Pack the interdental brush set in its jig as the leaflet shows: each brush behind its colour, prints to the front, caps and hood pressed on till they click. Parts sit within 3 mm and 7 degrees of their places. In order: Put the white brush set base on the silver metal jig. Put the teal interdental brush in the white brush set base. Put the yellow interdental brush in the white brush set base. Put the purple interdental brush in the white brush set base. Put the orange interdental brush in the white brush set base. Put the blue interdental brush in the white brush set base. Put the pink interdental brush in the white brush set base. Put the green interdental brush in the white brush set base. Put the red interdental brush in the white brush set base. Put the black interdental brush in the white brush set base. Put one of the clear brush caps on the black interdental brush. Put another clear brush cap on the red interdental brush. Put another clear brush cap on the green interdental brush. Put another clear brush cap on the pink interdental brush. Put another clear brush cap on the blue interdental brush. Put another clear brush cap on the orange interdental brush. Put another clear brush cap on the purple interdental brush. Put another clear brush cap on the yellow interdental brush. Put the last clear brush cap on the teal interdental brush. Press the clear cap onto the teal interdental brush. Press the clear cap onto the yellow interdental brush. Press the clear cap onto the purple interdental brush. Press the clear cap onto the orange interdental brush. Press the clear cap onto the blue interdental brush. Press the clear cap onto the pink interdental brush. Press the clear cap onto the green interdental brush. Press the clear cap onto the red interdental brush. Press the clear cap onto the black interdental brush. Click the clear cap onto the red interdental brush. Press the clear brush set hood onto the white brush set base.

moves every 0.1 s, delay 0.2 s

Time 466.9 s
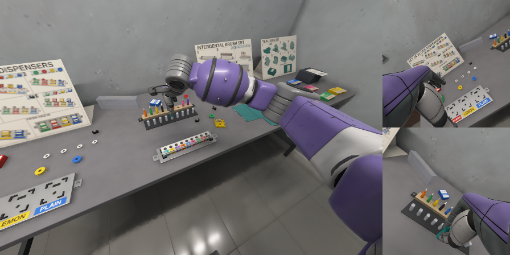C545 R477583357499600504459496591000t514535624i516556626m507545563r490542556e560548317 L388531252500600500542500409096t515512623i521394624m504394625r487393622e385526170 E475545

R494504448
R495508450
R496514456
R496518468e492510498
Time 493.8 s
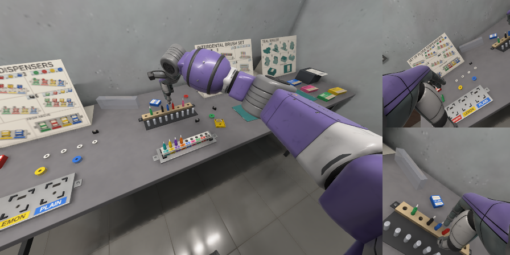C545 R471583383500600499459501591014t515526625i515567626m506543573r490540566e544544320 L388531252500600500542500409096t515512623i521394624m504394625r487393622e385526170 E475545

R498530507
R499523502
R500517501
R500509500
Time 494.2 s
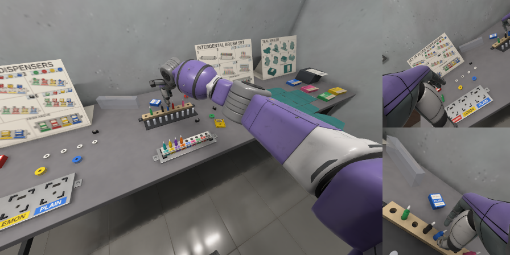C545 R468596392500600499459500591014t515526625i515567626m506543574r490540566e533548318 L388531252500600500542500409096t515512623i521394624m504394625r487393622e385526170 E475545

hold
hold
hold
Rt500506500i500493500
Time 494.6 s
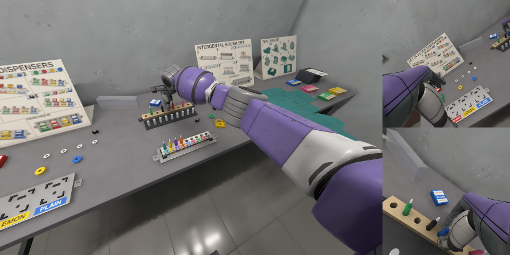C545 R468601392500600500459500591014t515526625i515567626m506543574r490540566e532550317 L388531252500600500542500409096t515512623i521394624m504394625r487393622e385526170 E475545

hold
Rt500506500i501493500
Rt500505500i501493500
Rt500505500i501493500
Rt500505500i501493500
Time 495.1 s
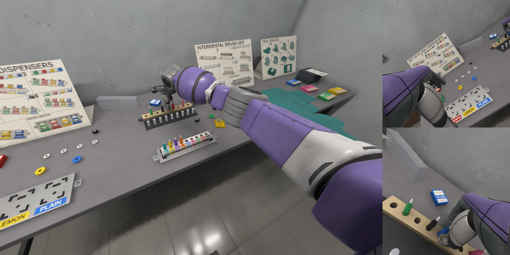C545 R468601392500600500459500591005t515532625i515561626m506543574r490540566e532550317 L388531252500600500542500409096t515512623i521394624m504394625r487393622e385526170 E475545

Rt501506498i501494497
Rt501511496i502489495m500500497r500500497
R500501500t502516494i503485493
Rm500500497r500500497
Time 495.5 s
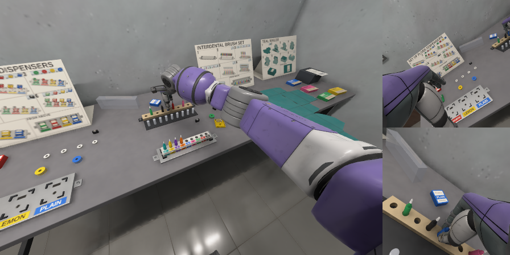C545 R468601392500600500459500591002t515534625i516557627m506543574r490540566e532550317 L388531252500600500542500409096t515512623i521394624m504394625r487393622e385526170 E475545

R499497499m500500497r500500497
R500491499m500500497
R501481499m500500497r500500497
R501471498e507485504
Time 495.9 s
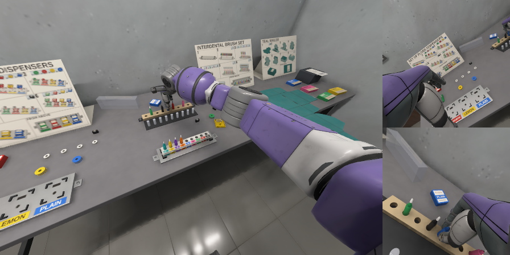C545 R468600392500600500459500591000t515535624i518556626m506543570r490540562e532550317 L388531252500600500542500409096t515512623i521394624m504394625r487393622e385526170 E475545

R505467488m500500497r500501497
R512469474
R519477462500500500500
R522486455t503514495m500501498r500501498
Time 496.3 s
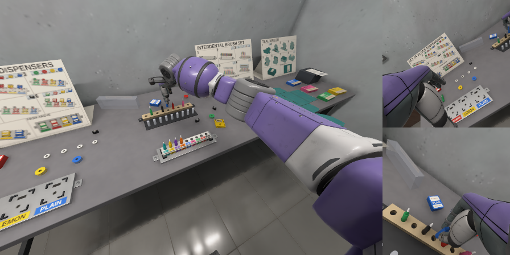C545 R468590390500600501459499591000t515535624i518556626m506543567r490541559e537545319 L388531252500600500542500409096t515512623i521394624m504394625r487393622e386526170 E475545

R522495453500500500500e544503496
R523499453501500500500e542502494
R523500453501500501500e537503492
R523501452e535503490
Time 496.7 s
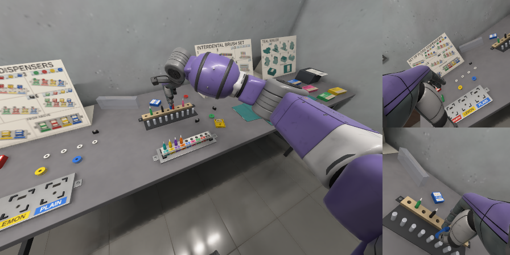C545 R477583372499600502459498591000t515535624i518556626m506544564r490542556e556546318 L388531252500600500542500409096t515512623i521394624m504394625r487393622e385526170 E475545

R522502451500500500500e533503489
R522504452500500500500e529501489
R521507455
R519514459
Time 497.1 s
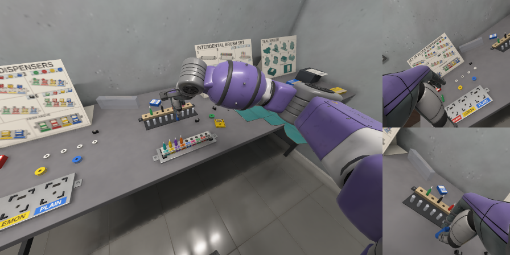C545 R486583351498600505459495591000t515535624i518556626m506545564r490542556e571547314 L388531252500600500542500409096t515512623i521394624m504394625r487393622e385526170 E475545

R514518470
R507519485
R502514495t504515495m500501499r500501500
R500507499
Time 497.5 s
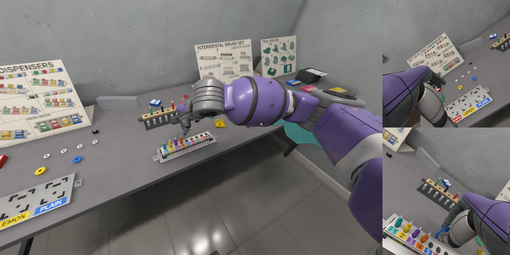C545 R493588335498600505459494591000t515535624i518556626m506545564r490542556e580549309 L388531252500600500542500409096t515512623i521394624m504394625r487393622e385526170 E475545

R500502500
hold
hold
R500503500501500499500
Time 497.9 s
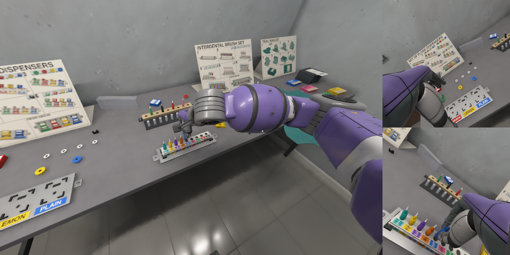C545 R494591333498600505459495591001t516535624i518556626m506545563r490543556e581551309 L388531252500600500542500409096t515512623i521394624m504394625r487393622e385526170 E475545

R501505500
R501506500
R500506500
R500508500
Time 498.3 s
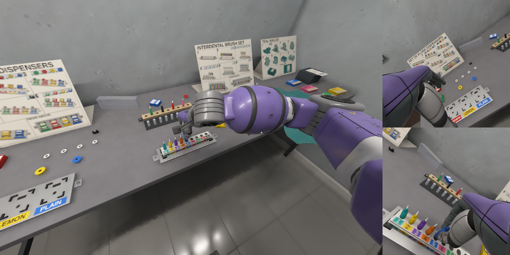C545 R494593334499600505459495591001t516535624i518556626m506546563r490543556e581551308 L388531252500600500542500409096t515512623i521394624m504394625r487393622e385526170 E475545

R500509500
R500510500
R500510500
R500506500
